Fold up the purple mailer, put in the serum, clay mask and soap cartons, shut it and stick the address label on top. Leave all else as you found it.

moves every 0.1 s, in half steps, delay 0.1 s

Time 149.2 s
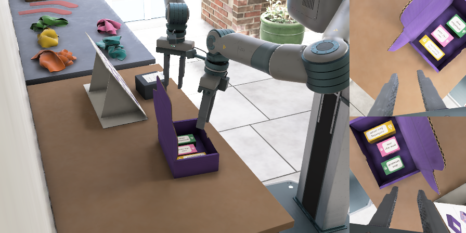C531 R496681607495600494403496522041e501598695 L519677535483598497541510591040e584599473

R456480500508454496500 L479500515498546490500
R448486490508454496500 L477500513498546492500
R443494484508452496500 L470500511498544492500
R443496480506456496500 L466500509500544490497e459488526
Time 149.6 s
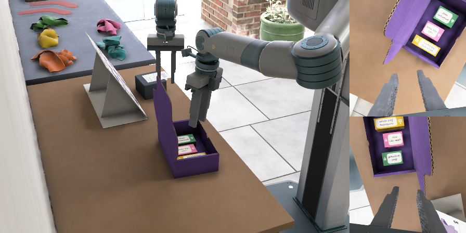C531 R488678606499600498400499494038e500594690 L515678537488599499564508576040e579597476

R459496486504468498500 L460498508500544490500e457486528
L458498502498546490500e459488528
L458496500498546492500e459490530
L460498496498546492500
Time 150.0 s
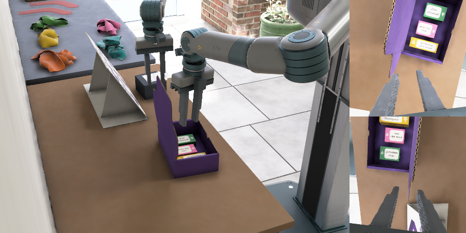C531 R481677604501600500403501477038e499594686 L508678538494600501583504556037e572595481

L460496494498544492500
L462498494498542492500
L472498495500530494500
hold
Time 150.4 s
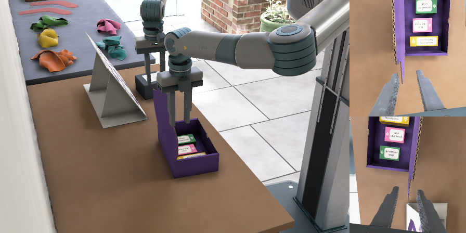C531 R481677604501600500403501477038e499594686 L501678537500600501594500533037e567594485

hold
hold
hold
hold
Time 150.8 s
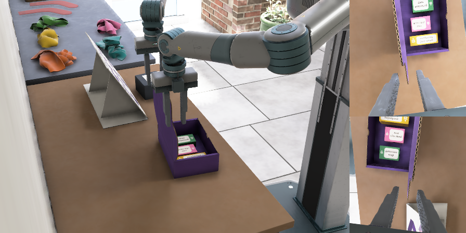C531 R481677604501600500403501477038e499594686 L500678536501600501596499529037e566594485

R500522502500498500492 L502520500498500500493
R498546502500496500486e503524488 L502544500498498500487
R498564502e505534486 L502562498
R498562502500496500500e505532486 L500562498500498500500
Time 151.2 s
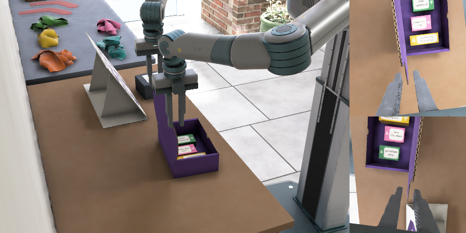C531 R481682604501600500403501476024e500596685 L500682536501600500596499529024e566597486

R500544502 L500542498
R502522502
L502502502
hold
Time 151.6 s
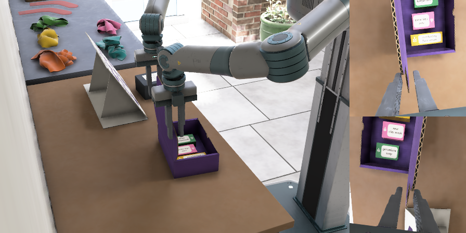C531 R480689604501600500403501474024e500599684 L499689536501600500595499530024e566600487

hold
R502498502500500500476 L502498500500500500476
hold
hold
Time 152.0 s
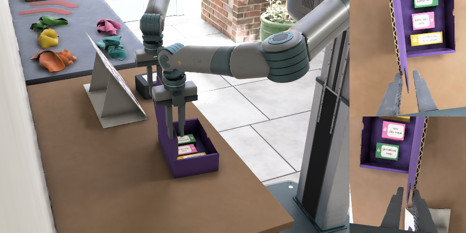C531 R481689604501600500403501474002e500599684 L500689536501600500595499530002e566600487

hold
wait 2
R506498502500514500500 L506498504500484500500
R510498504500530500500 L510498506500470500500
R514498503500542500500 L514498507500458500500
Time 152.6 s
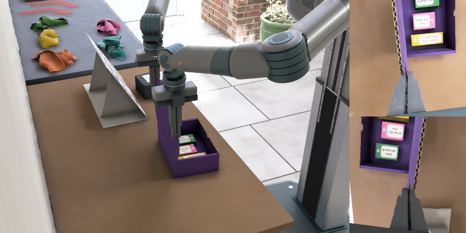C531 R481689604501600500402501478002e500599684 L500689536501600500594499534002e566600487

R516498503500546502500 L516498507500456502500
R518498501500546502500 L516498509500456502500e504506498
R518498501500546502500 L514498509500456502500e502500498
R518498501498546502500 L515498511500454502500e502504500
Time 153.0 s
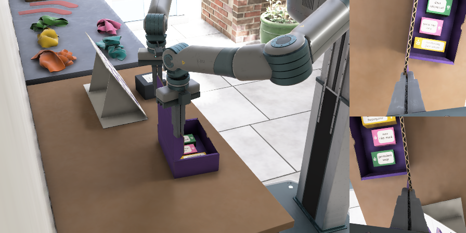C531 R483689605500600500400500504002e501601686 L502689537500600500582500557002e568601486

R518498499498546502500 L515498511500454502500e502506500
R520498499498546504500 L517500513500454504500
R520500497498546504500 L517500513500456504500
R522500497496546504500e502508500 L515500513500456506500
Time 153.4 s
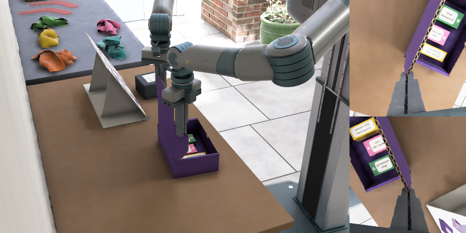C531 R486689604497600499406497534002e501603687 L505690539497600499562502579002e569602485

R520500497496546504500 L515500513500456506500
R520500497496546504500 L515500515500454506500
R520500495496546504500 L515500515502454506500
R520500495494546506500 L515500515502454508500
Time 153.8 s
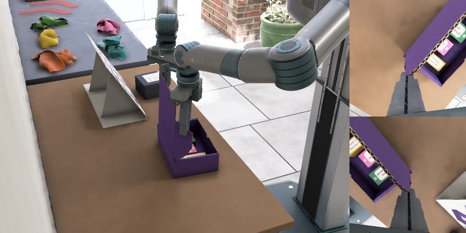C531 R489690604494600498419496558002e502604688 L507690541494600498538504592002e571604484

R522502495494546506500 L515502515502456508500
R522502493492546506500 L515502517502456510500
R522502493492546506500 L513502517502456510500
R520502493492546508500e506520498 L513502517503456512500
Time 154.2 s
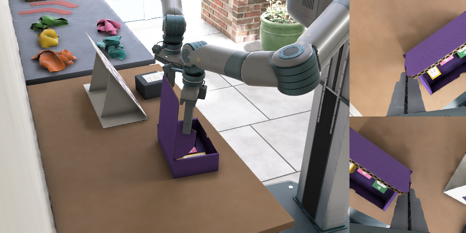C531 R492690602489599497438495578002e503608688 L509690543488599497513505599002e573607484

R520504493490546508500e506520496 L513504517505456512500
R520504491490546508500 L513504517505456512500
R518504491488546509500 L513504517505456512500e508520502
R518504491488544509500 L511504518507456514500e508522504
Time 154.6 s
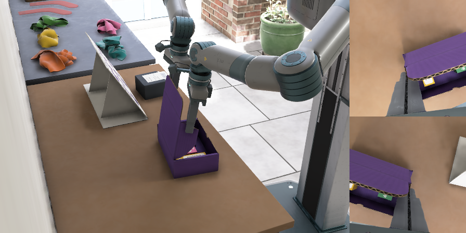C531 R495691601483598496459497591002e503610688 L510691546483598495490503599002e574610484

R520506493486542511500 L513506517505460516500
R526512499487528521500 L521514515501472524500
R532520505487516533500 L531520513495486534500
R538526510488504541500 L537526512492496540500
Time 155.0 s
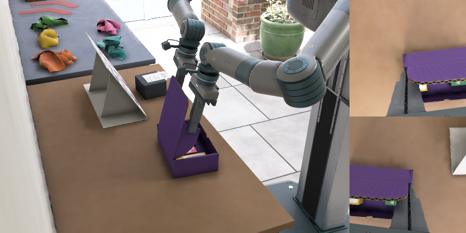C531 R499693600470595492480502598002e506617689 L513693548470595491468498595002e579617483

R539528512488500543500 L541530512490498542500
R537530512488500541500e526554501 L536532510490500542500
R532534511488500543500 L534534510490500542500e550564506
R530536509488502543500 L530536509488500543500e549566512
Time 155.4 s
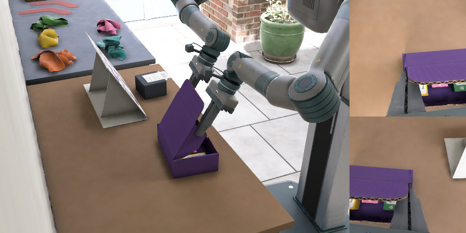C531 R505699602446583485479504598002e511627689 L519699550446583485469496595002e588628483

R528538509488500543500 L528538507488500543500e549566518
R524540507488500543500 L526540507488500543500e549568522
R522538507490500540500 L524538507490500540500
R516526505491502528500 L516528507493500528500
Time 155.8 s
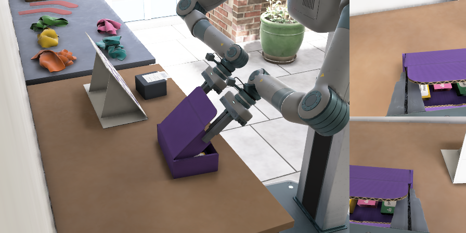C531 R509705603429568480478505597002e516636688 L523705551429568481469495595002e594636486

hold
hold
R500498500500500500500 L502500502
hold
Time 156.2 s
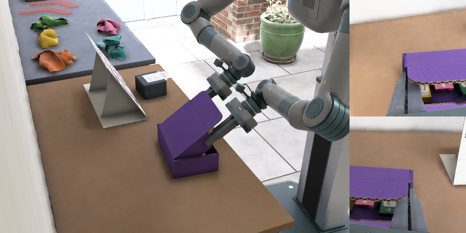C531 R510707603423561479478506597002e520642687 L524707552423560479470495595002e599642488

L502500502500500500516
L502498500498502498500
L508494500496504498500
L534472501496504496500
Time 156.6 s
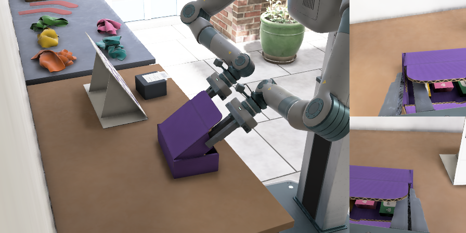C531 R510707603424561479478506597002e520642687 L525707551423561479471496595018e598642488

R502500502 L562454501498504492500e515482477
L569456481503502480500e520458457
L550472454509502468508e519430439
L509486436512510463500e519398423
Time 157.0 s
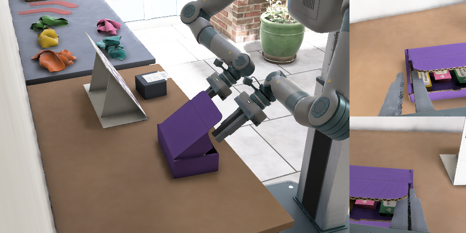C531 R510707603423561479478506597002e520642687 L534701550428566481472498596018e601639484

L471490433516520465507
L443488436519528467500
L429488441521532469509
L420486451521532469500
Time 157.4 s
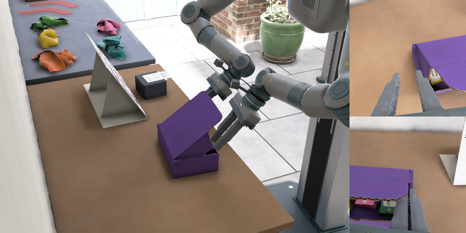C531 R510707603423561479478505597002e520642687 L529700539442581495483494598042e604621472

L418490464521532471514e457400482
L421494483521532471500
L426500499521532471515
L429504513519532473500e415460530
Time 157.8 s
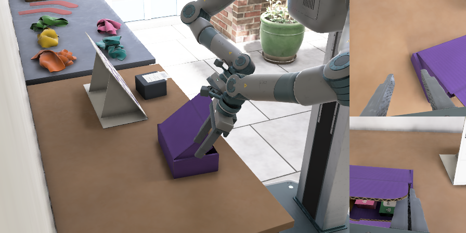C531 R510707603423561479478505597002e520642687 L515700532458589515500484599069e599604467

L431508523519530473514e414488542
L437510535519530471500e412514554
L442510545521532471507e411528564
L447516570521532473500e403540580
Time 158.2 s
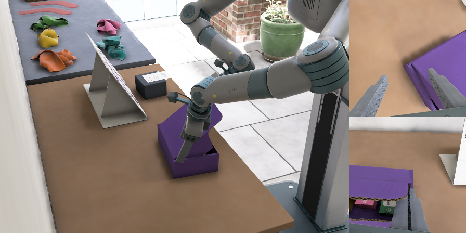C531 R510707603423561479478505597002e520642687 L502702536480592533515470594092e581601476

L450522598519530475507
L459526624517528475500
L470530633515526477504
L483546623513522481500
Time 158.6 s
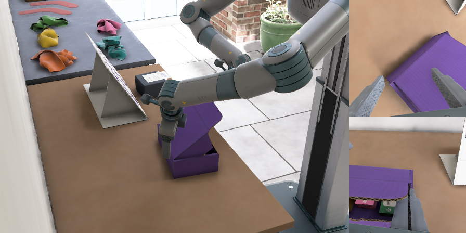C531 R510707603423561479478505597002e520642687 L494705552498590544525458587103e568607488

L494564600509518486500e441564611
L503558564506512492500
R500498502500500500516 L503534532
R500498502502498500500
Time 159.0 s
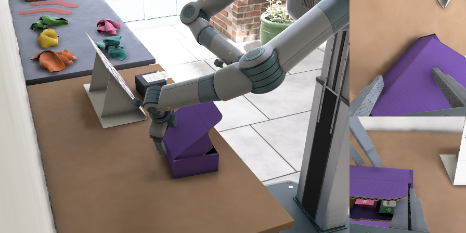C531 R510707603423561479478505597002e520642686 L493715568511587549529451582103e557618506

R502496502504496502500
R526478511506496500500
R553456526504498496500e496494506
R558452546505500484500e489482528 L504500502500500500500
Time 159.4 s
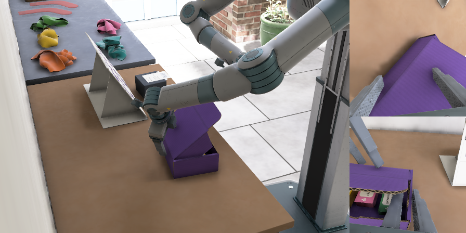C531 R512706604424561479476503597018e520642687 L492715568511587549530450582103e557618508

R541464562507500472496e482464555
R527478561510500462500e477454563
R528480549512498457496e476450551
R539474528514498455500e475454527 L506502502
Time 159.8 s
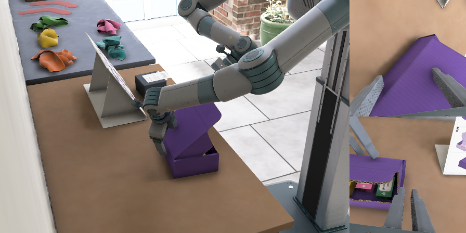C531 R519700614435574482476503597010e518637694 L493715568511586549529450581103e557619508

R547468514514498455500e476456509 L510504502
R550466506514498455500e476460499 L512506501
R550468500514498455490e478462493
R550470496514498455500e477464487 L508504502498500500500
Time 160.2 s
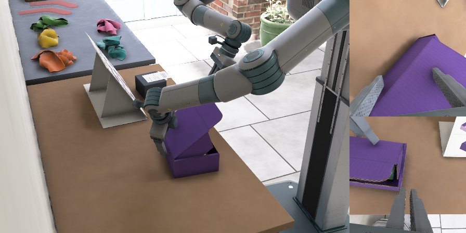C531 R528694616460591489475501597000e513629697 L494716569511586550529450581103e557619507

R546472488514498455500
R543472472514498455500
R538472454512498455500
R533476436512498453500
